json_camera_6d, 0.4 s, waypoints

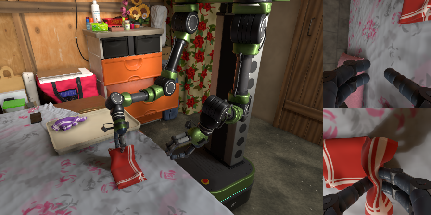R -198 203 1085, 1 97 26, -46 -23 86, 4, tips 0 -12 143, 12 8 146, -12 10 146. L 38 173 828, -83 56 2, 46 65 60, 20, tips 0 19 145, 12 -18 146, -12 -18 146. Base. Camera 1192, 0 -91 -41
{"right": {"position": [-0.198, 0.203, 1.085], "rotation": [-0.887, 0.125, -0.445, -0.462, -0.230, 0.856], "gripper": 0.004, "thumb": [0.000, -0.012, 0.143], "index": [0.012, 0.008, 0.146], "middle": [-0.012, 0.010, 0.146]}, "left": {"position": [0.038, 0.173, 0.828], "rotation": [-0.326, -0.506, 0.798, 0.457, 0.655, 0.602], "gripper": 0.020, "thumb": [0.000, 0.019, 0.145], "index": [0.012, -0.018, 0.146], "middle": [-0.012, -0.018, 0.146]}, "base": [0.000, 0.000, 0.000]}

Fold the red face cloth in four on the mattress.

{"right": {"position": [-0.185, 0.206, 1.060], "rotation": [-0.886, 0.105, -0.451, -0.460, -0.305, 0.834], "gripper": 0.001, "thumb": [0.000, 0.012, 0.130], "index": [0.012, -0.012, 0.135], "middle": [-0.012, -0.013, 0.135]}, "left": {"position": [0.038, 0.173, 0.828], "rotation": [-0.326, -0.506, 0.799, 0.457, 0.655, 0.602], "gripper": 0.020, "thumb": [0.000, 0.019, 0.145], "index": [0.012, -0.018, 0.147], "middle": [-0.012, -0.018, 0.146]}, "base": [0.000, 0.000, 0.000]}
